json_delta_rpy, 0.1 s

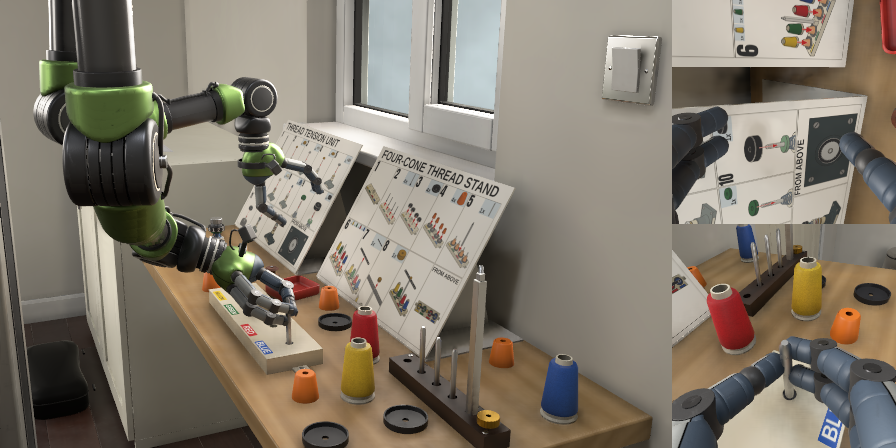R 327 -70 78, 50 -76 -40, -83 -56 2, 0, tips 0 -8 144, 12 8 146, -12 10 146. L 461 300 152, 65 0 -76, -76 0 -65, 81, tips 0 50 146, 12 -48 147, -12 -48 147. Base. Camera 29 -1095 513, 33 90 -27, 94 -34 1

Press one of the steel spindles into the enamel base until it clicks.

{"right": {"thumb": {"thumb_x": 0.0, "thumb_y": -10.9, "thumb_z": 8.0}, "index": {"index_x": 0.0, "index_y": 9.6, "index_z": 7.0}, "middle": {"middle_x": 0.0, "middle_y": 10.3, "middle_z": 6.2}}}
